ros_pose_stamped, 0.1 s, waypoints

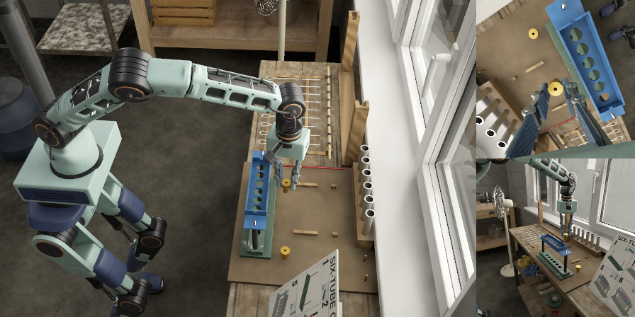R 629 -24 1010, 1 -1 -100, -97 23 -1, 26. Base. Camera 637 -850 2017, -11 66 -74, 99 12 -4
pose: {position: {x: 0.6292, y: -0.0243, z: 1.0105}, orientation: {x: -0.619, y: 0.785, z: -0.005, w: 0.002}}
gripper: {position: 0.0256}
base: {forward: 0.0000, left: 0.0000, turn_left: 0.000}

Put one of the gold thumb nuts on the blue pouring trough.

pose: {position: {x: 0.5997, y: 0.0264, z: 1.0389}, orientation: {x: -0.722, y: 0.691, z: -0.002, w: 0.002}}
gripper: {position: 0.0131}
base: {forward: 0.0003, left: 0.0005, turn_left: 0.000}
